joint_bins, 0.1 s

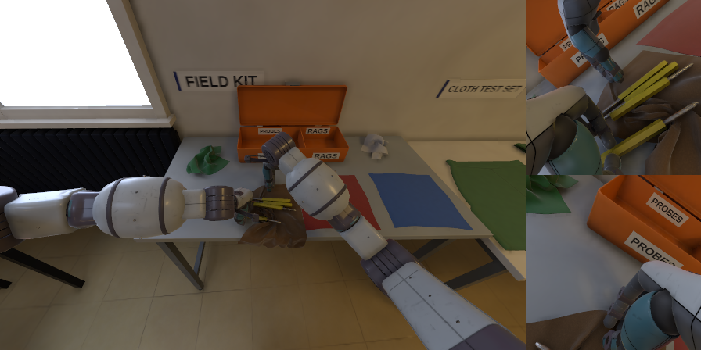R joints 61 17 -41 96 23 -96 41, 734 -27 843, -24 0 -97, 97 0 -24, 5, tips 21 45 153, 30 71 155, 6 71 155. L joints 88 47 -95 123 27 -68 77, 599 69 824, -1 0 -100, -98 22 1, 1, tips 25 -41 134, 27 -70 136, 8 -56 78. Torso joints 482. Base. Head 0 45. Camera 196 0 1447, 71 0 -71, 0 -100 0

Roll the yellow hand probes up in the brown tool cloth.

128 128 128 128 128 128 128 14 128 128 128 127 128 128 128 128 128 128 129 128 128 128 129 127 0 128 128 128 128 128 128 128 128 128 128 128 128 128 128 128
